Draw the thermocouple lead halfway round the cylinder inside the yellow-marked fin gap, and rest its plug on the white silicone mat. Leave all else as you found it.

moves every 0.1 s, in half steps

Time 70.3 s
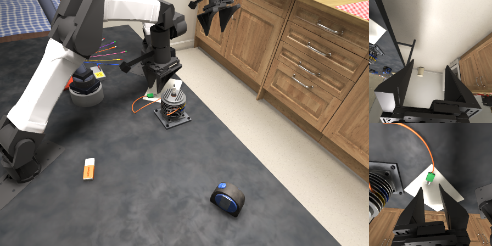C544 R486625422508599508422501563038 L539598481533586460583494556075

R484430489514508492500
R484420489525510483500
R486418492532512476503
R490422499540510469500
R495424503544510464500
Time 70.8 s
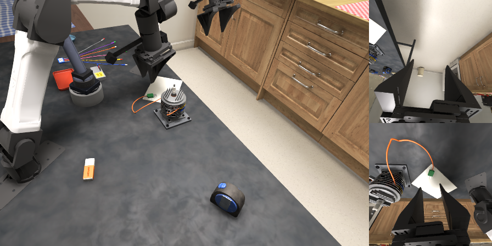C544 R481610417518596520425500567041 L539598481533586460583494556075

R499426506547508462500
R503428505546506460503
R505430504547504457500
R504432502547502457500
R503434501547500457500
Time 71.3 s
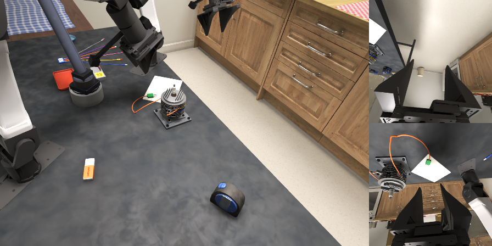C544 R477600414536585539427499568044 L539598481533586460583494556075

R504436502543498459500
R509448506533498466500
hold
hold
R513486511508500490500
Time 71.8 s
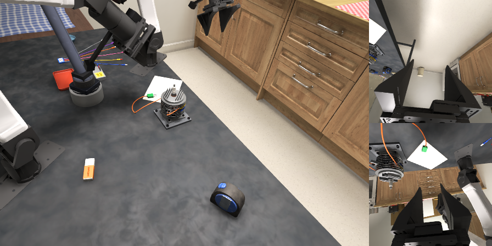C544 R477592413548569554426499567044 L539598481533586460583494556075

hold
hold
hold
R504494502
hold
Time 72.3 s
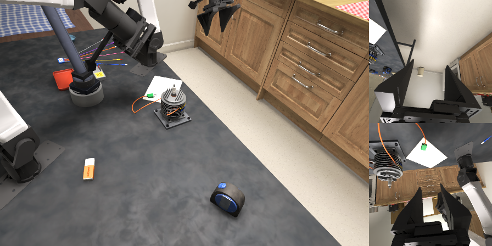C544 R477592413549568554426499567044 L539598481533586460583494556075

hold
hold
hold
hold
hold
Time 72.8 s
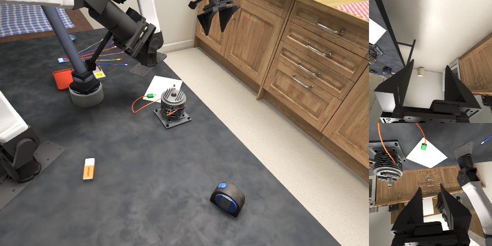C544 R477592413549568555426499567044 L539598481533586460583494556075

done
